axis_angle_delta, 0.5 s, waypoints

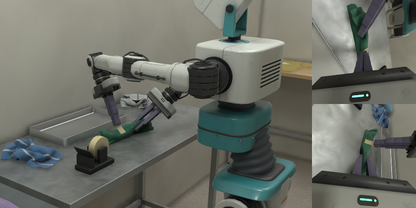R 468 0 859, 45 62 -64, 81 1 59, 14. L 505 75 887, -47 9 -88, -86 16 48, 2. Base. Camera -536 1354 1446, 53 -80 -28, -82 -57 3

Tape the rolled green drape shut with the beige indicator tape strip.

right position: 0.0 0.0 0.0; gripper: 1.0
left position: 0.2 0.0 -0.9; rotation: -0.07 -1.00 0.00 3.1; gripper: 0.0
base: 0.0 0.0 0.0
